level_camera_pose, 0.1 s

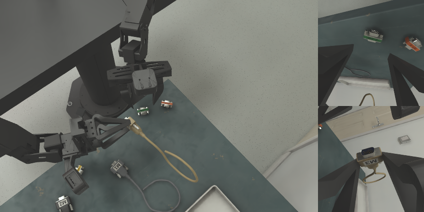R -52 567 188, 97 2 25, 2 -100 -2, 33. L -18 650 280, 9 87 -48, 98 2 22, 52. Camera 1501, 3 92 39, 100 -4 0
R487642297597502525502400498033 L496662320509587452598502522052

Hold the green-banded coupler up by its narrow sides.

R487642297597502525502400498029
